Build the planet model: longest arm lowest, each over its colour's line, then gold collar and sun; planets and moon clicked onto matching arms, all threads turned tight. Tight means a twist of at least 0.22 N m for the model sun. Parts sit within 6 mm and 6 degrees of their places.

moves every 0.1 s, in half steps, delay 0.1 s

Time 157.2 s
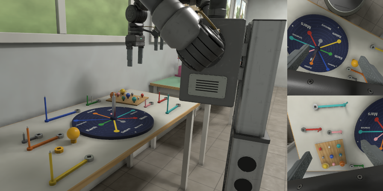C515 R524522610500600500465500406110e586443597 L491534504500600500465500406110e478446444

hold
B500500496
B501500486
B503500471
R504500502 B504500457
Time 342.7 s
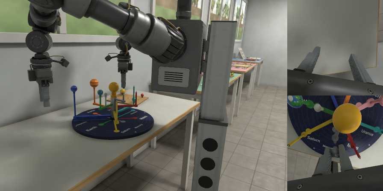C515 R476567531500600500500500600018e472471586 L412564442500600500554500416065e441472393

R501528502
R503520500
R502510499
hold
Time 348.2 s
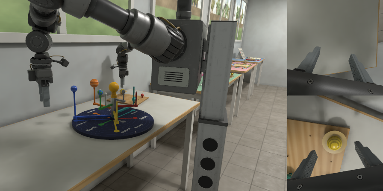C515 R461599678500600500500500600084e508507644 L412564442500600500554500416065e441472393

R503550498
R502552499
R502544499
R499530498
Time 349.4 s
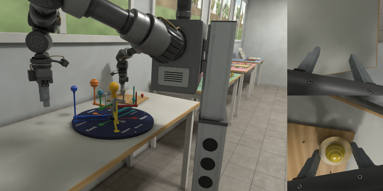C515 R461611677500600500500500600066e506515643 L412564442500600500554500416065e441472393

hold
R500474497
R502450489
R503430459
R507430424
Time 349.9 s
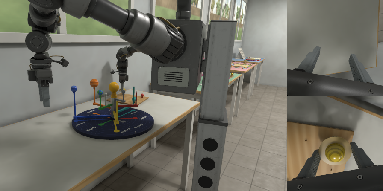C515 R461607677500600500500500600066e508511644 L412564442500600500554500416065e441472393

R508434391
R511446374
R511454364
R510456363
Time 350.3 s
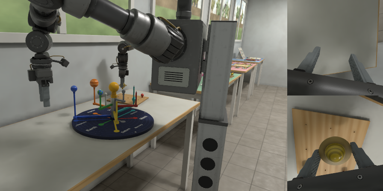C515 R463594658499600501500499600066e518501649 L412564442500600500554500416065e441472393

R510456363e493466493
R512456361e481460487
R512456361e467450477
R512456361e456450470
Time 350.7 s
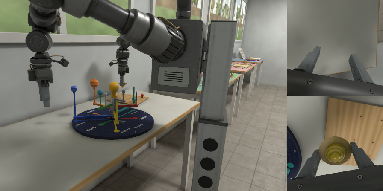C515 R465585632499600501500499600066e519495649 L412564442500600500554500416065e441472393

R510456363e447454464
R510456363e439458455
R510456363e432444443
R511458364e430440432
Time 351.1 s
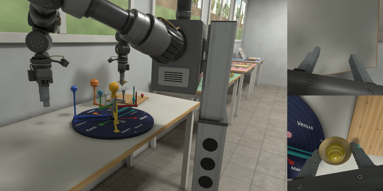C515 R467577605499600500500500600066e509486642 L412564442500600500554500416065e441472393

R512456361e427444422
R512456361e428452416
R510456363e428452406
R510458363
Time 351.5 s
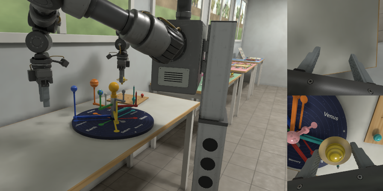C515 R469567575499600500500500600066e492472623 L412564442500600500554500416065e441472393

R512458361
R512462361
R512474361
R511486360e451478368
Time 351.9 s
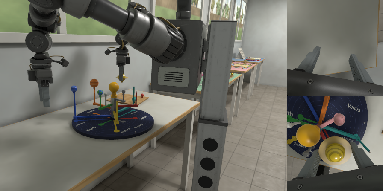C515 R471560551500600500500500600066e483466606 L412564442500600500554500416065e441472393

R511494360e458486365
R511498360e466492362
R510500370
R509502385
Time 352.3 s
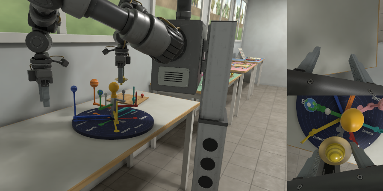C515 R473558523500600500500500600066e474463579 L412564442500600500554500416065e441472393

R508502404
R505500425
R504500450
R504500468
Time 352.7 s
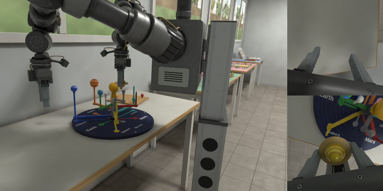C515 R475558503500600500500500600066e472464560 L412564442500600500554500416065e441472393

R502500486
hold
hold
hold
R500500500
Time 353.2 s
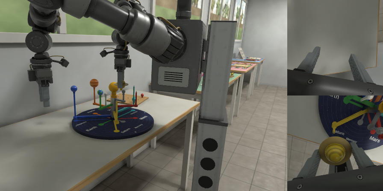C515 R476558499500600500500500600066e472464556 L412564442500600500554500416065e441472393

R496508501
R486520500
R478532501
R476542500
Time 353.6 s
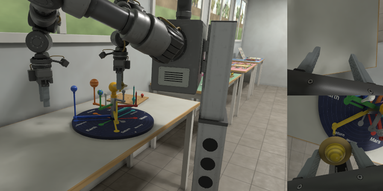C515 R474560499500600500500500600066e471465556 L412564442500600500554500416065e441472393

R481542501
R490538500
R497528500
R501522502
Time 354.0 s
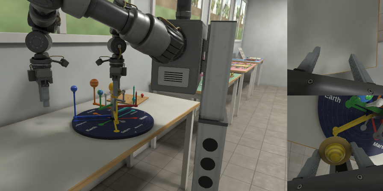C515 R471568499500600500500500600066e469471555 L412564442500600500554500416065e441472393

R501512502
R500506500
hold
hold
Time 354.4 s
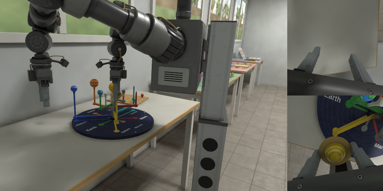C515 R471571499500600500500500600066e468474554 L412564442500600500554500416065e441472393

hold
R501506502
R501512502
R500516500
R500518500
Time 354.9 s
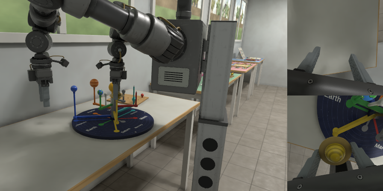C515 R471572499500600500500500600066e468474554 L412564442500600500554500416065e441472393

R500524500
R500528503
R500526503
R500526503e497512495
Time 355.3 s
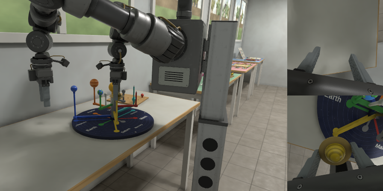C515 R471572499500600500501500600066e467475553 L413564442500600500554500416065e441472393

hold
hold
hold
R501510504
R501498504502500499511
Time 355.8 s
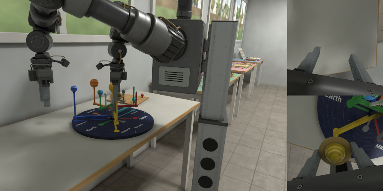C515 R471572499499600500500500600066e468474553 L413564442500600500554500416065e441472393

R500496503
hold
hold
R503496500
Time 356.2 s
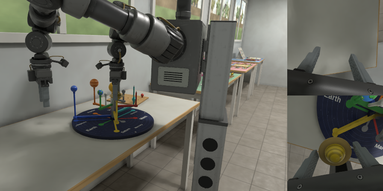C515 R470572499500600500500500600077e468474554 L412564442500600500554500416065e441472393

R501480502
R500460500
R500450500
R500454500
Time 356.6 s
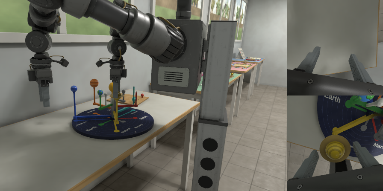C515 R471568499500600500500500600077e469471554 L412564442500600500554500416065e441472393

R501472502
R500488500
hold
hold
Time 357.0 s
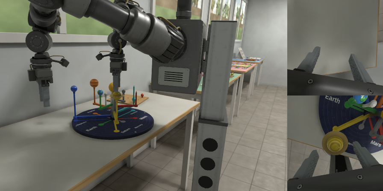C515 R471562499500600500500500600077e471467555 L412564442500600500554500416065e441472393

hold
B496500500
B484500500
B470500500
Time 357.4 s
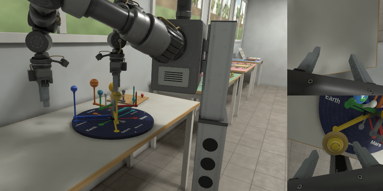C515 R471562499500600500501500600077e471467555 L412564442500600500554500416065e442472393

B463500502
B469500503
hold
hold
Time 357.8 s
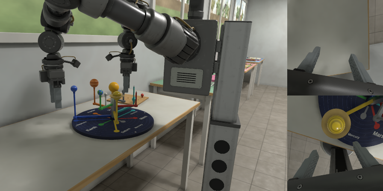C515 R485561495500600500501500600077e483467552 L426563438500600500554500416065e453472390

hold
hold
hold
hold
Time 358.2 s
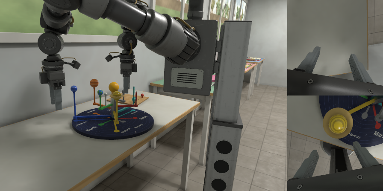C515 R482562495501600500500500600077e484467551 L424565438501600500554499416065e455472389

hold
hold
hold
hold
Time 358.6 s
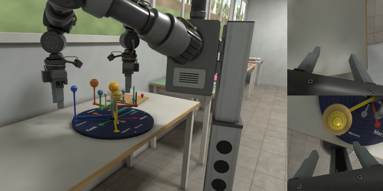C515 R484562495500600500500500600077e484467551 L426564438500600500554500416065e455472389

hold
R505500524500500500473
R502504550
R499508589500502500500
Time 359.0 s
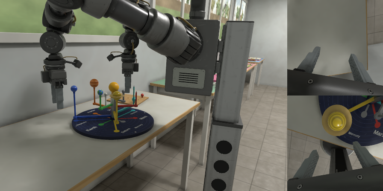C515 R484562496500600500500500600072e484467552 L426564438500600500554500416065e454472389

R502510614
R504510630498502501500
R505508634e523502629
R506510636500502500500e533502629
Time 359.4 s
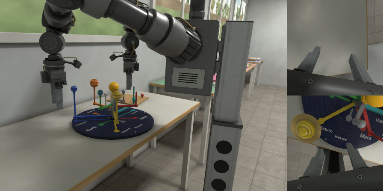C515 R484564516500600500501500600050e484468572 L425564438500600500554500416065e454472389

R505510634e542506625
R503510633502502499500e550512622
R503510635e561514624
R506510636500502500500e570518619
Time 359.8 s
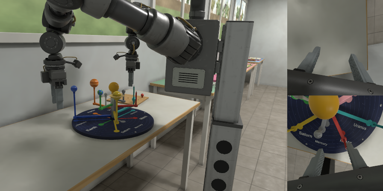C515 R485566546500600500503500600050e495470604 L425564438500600500554500416065e454472389

R505510634500502500500e578522616
R503510635e584520605
R503512633502502499500
R504520630
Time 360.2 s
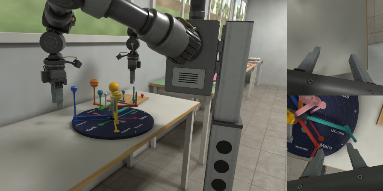C515 R485568570500600499504501600050e508473621 L426564438500600500554500416065e454472389

R503532628503502500500
R503552618501502502500
R502570614
R503584608500502500500e550558543
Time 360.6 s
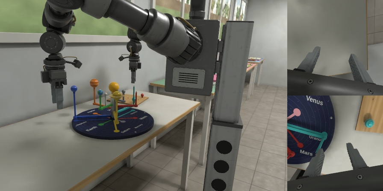C515 R486574595500600500505500600050e523481637 L426564438500600500554500416065e454472389

R503586604e539554531
R500584600503502500500e533552526
R500576593e532562524
R501562573501502502500e528554519
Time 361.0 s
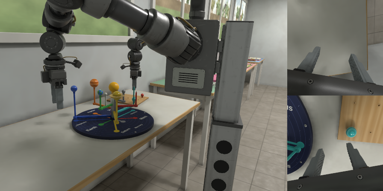C515 R487592618500600500506500600050e534496645 L426564438500600500554500416065e454472389

R502544550
R499522526
hold
hold
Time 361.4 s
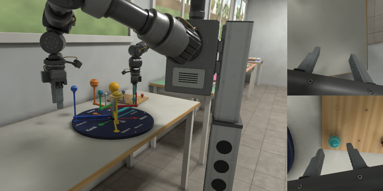C515 R487600628500600500507500600050e536500647 L426564438500600500554500416065e454472389

hold
hold
R500516497
R499534496
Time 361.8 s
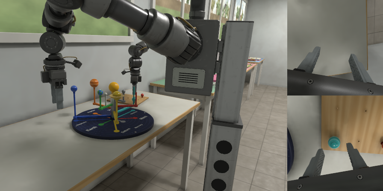C515 R487600627500600500507500600050e536501647 L426564438500600500554500416065e454472389

R501550494
R499552498e493542500
R500544500e497540500
R500532500
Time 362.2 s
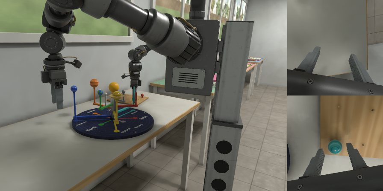C515 R487608626500600500507500600050e534506646 L425564438500600500554500416065e454472389

R500516500
hold
hold
R502500499500500500469
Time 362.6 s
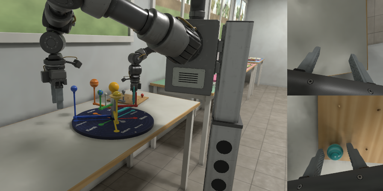C515 R487613627500600500507500600050e534509646 L426564438500600500554500416065e454472389

R500500500
hold
hold
hold
